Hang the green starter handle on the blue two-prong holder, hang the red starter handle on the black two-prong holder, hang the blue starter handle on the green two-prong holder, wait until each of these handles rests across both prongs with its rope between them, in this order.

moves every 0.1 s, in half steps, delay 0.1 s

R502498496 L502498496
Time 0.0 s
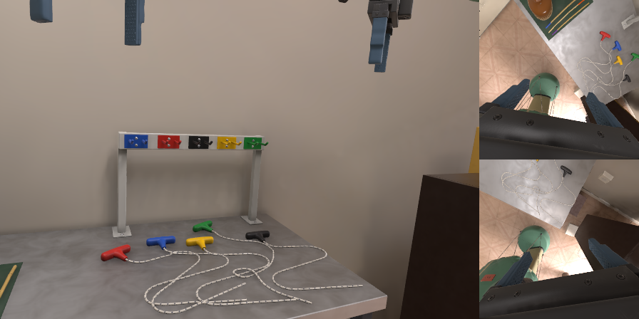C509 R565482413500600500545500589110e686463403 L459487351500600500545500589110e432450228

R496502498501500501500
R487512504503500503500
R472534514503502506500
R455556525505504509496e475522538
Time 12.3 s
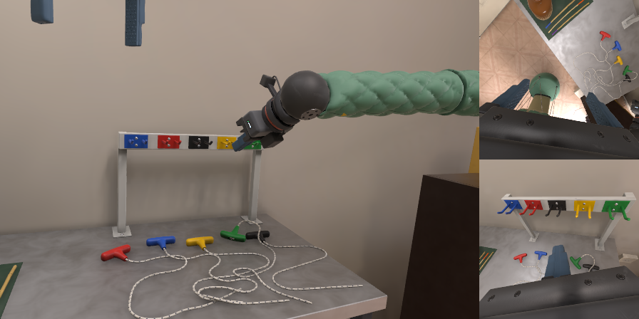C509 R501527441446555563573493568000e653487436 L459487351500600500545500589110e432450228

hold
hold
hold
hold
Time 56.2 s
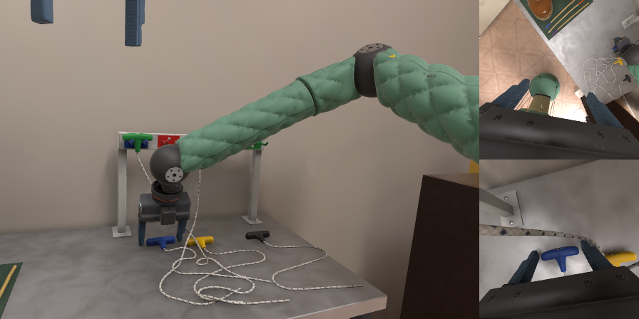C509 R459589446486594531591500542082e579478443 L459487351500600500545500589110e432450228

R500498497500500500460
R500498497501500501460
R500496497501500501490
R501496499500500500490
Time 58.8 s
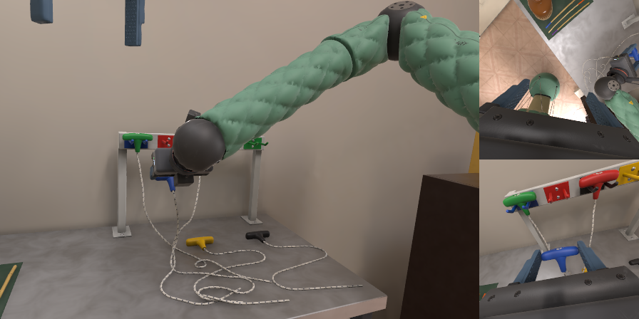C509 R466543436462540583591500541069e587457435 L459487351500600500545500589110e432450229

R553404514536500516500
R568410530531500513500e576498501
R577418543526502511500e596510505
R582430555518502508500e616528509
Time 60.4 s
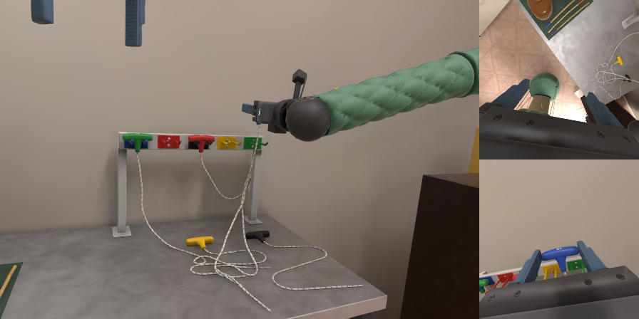C509 R516505468460494591591500540069e657467426 L459487351500600500545500589110e432450228

R523582501e493542525
R514554498500500500500e492534521
R507522493e492520515 L500496494
hold
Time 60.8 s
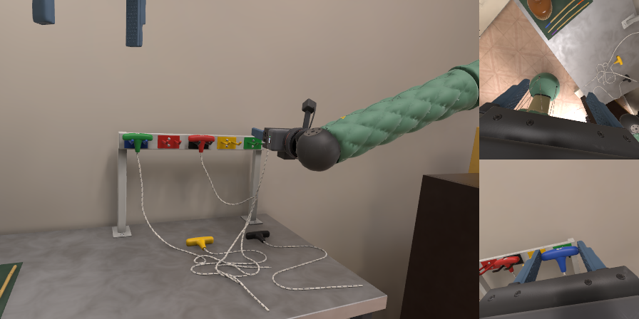C509 R521521470460494591592500540069e658470427 L460487352500600499545500589110e432450229

R500492494
L502498496
hold
R501498499
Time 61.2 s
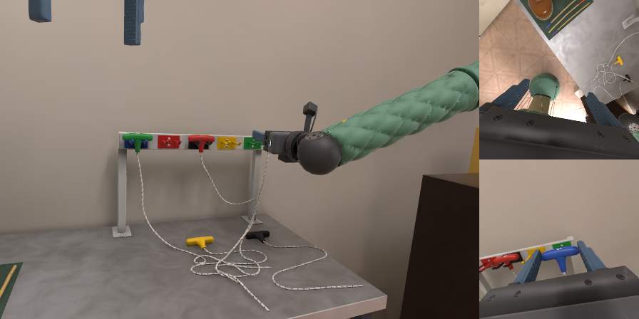C509 R522521469460493591592500540069e658470427 L459487350500600500545500589110e432450228

hold
hold
hold
hold
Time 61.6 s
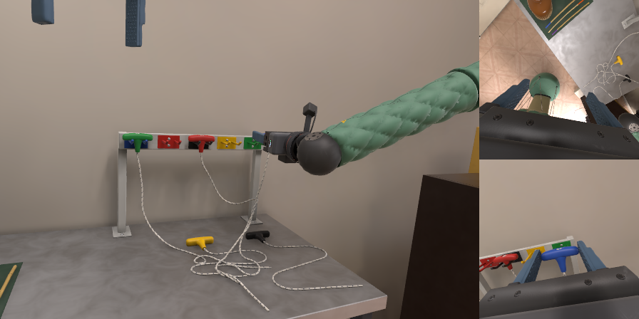C509 R522521469460494591592500540069e658471427 L459487351500600500545500589110e432450228

hold
hold
hold
R495496515
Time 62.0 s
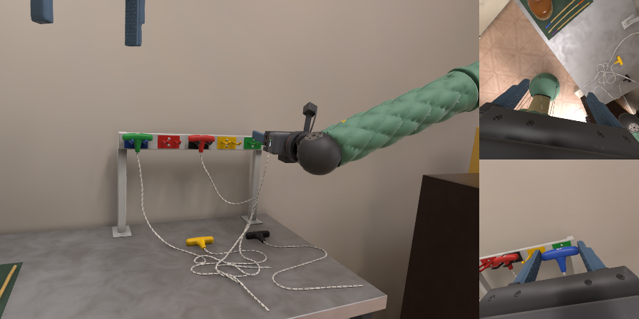C509 R522521469460494591592500540069e658471427 L459487351500600500545500589110e432450228

R484498533
R478498547e482540525
R479500551e479542524
R479502549e479542524
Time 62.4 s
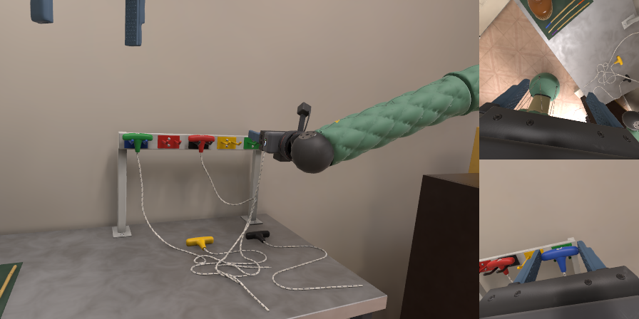C509 R519521474460494591592500540069e657474430 L459487351500600500545500589110e432450228

R482506540503500500500e483546526
R490510522
R498512507500500500512
R500508497 L502496496
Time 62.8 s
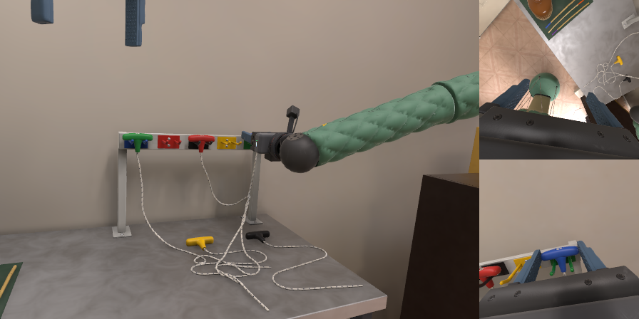C509 R515524485460493591592500540069e654480433 L459487351500600500545500589110e432450228

R502502496
hold
hold
hold
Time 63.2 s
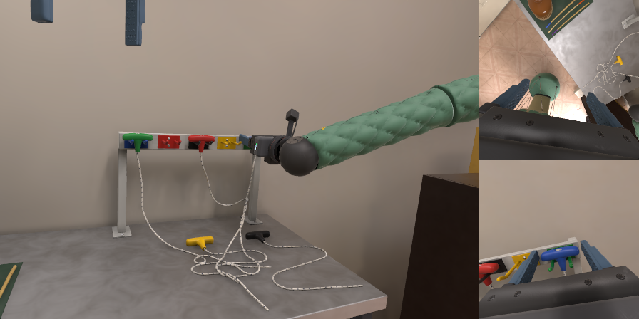C509 R515525484460493591592500540081e654481433 L459487351500600500545500589110e432450228

hold
hold
hold
hold
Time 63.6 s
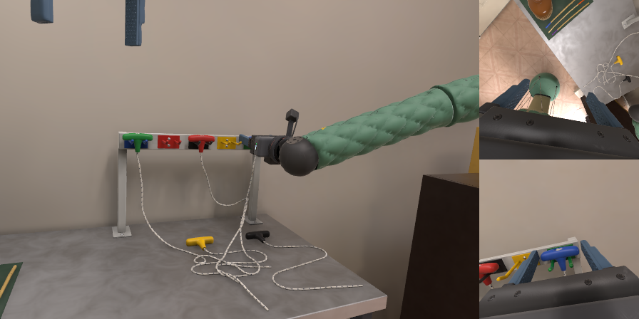C509 R515525485460493591592500540081e654481433 L459487351500600500545500589110e432450228

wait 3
R510494478
R519492458e499492496
R529488433e503478489
R535486420e505474485
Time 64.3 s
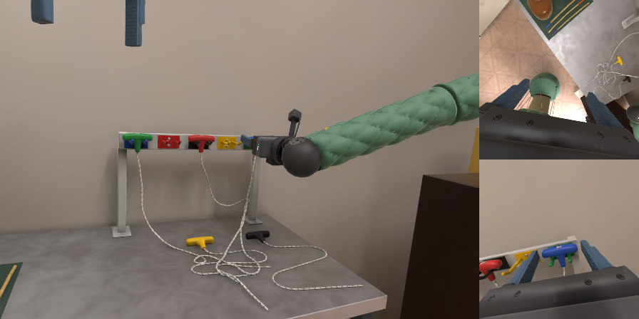C509 R516525482460493591592500540081e655479432 L459487351500600500545500589110e432450228

R540484413e509470481
R538484417e511474482
R530484429e505482487
R522486447e502490493
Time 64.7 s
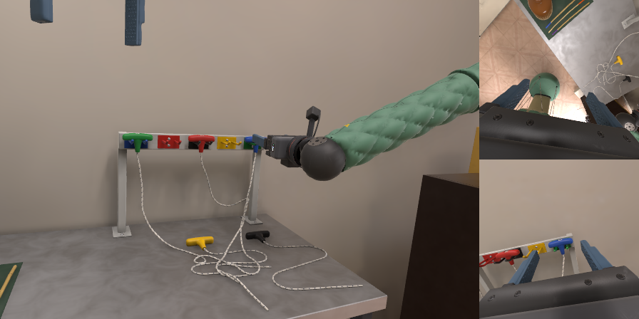C509 R524523464460493591592500540081e658470427 L459487351500600500545500589110e432450228

R513492469e499500501
hold
hold
hold
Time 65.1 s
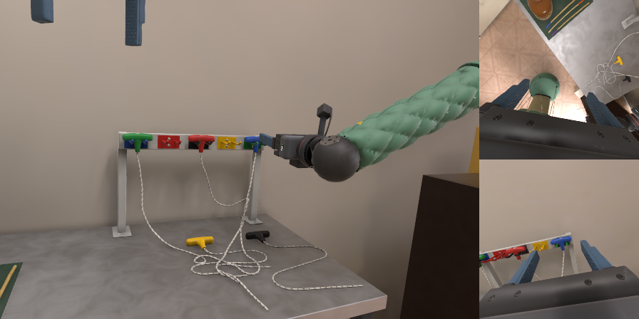C509 R527522457460493591592500540081e659467425 L460487351500600500545500589110e432450229

hold
R502494496
R502494496
R500494494
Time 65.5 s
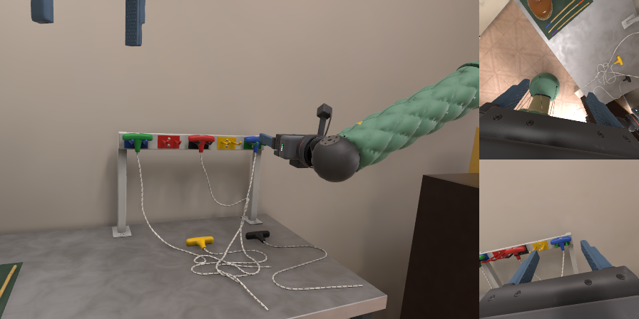C509 R527522457460493591592500540081e659467425 L460487351500600500545500589110e432450228

hold
hold
hold
hold
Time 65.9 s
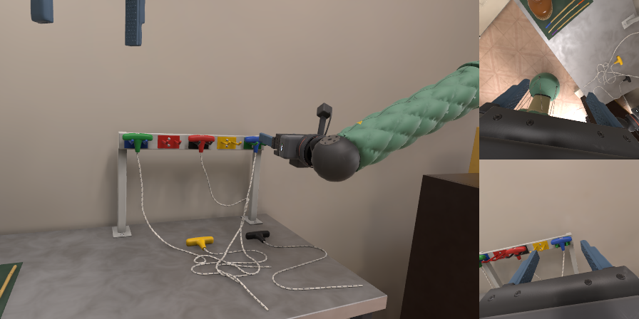C509 R527521457460493591592500540081e659467425 L459487351500600500545500589110e432450228

hold
hold
hold
hold
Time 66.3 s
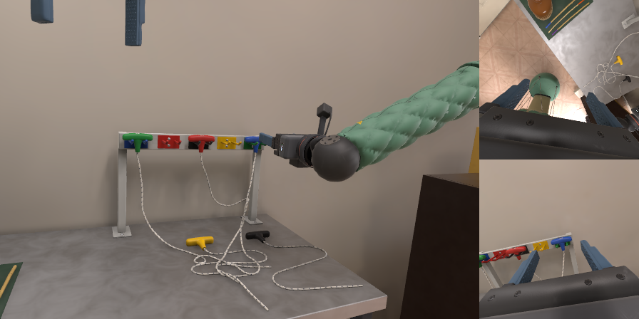C509 R527521457460493591592500540081e659467425 L459487351500600500545500589110e432450228

hold
hold
hold
hold
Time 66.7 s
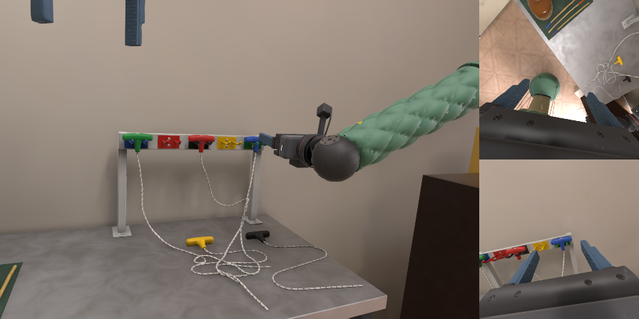C509 R527521457460493591592500540081e659467425 L459487351500600500545500589110e432450228

hold
hold
hold
hold
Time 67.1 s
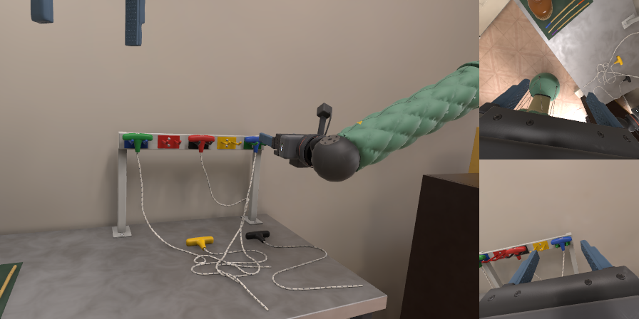C509 R527521457460493591592500540081e659467425 L459487351500600500545500589110e432450228

done
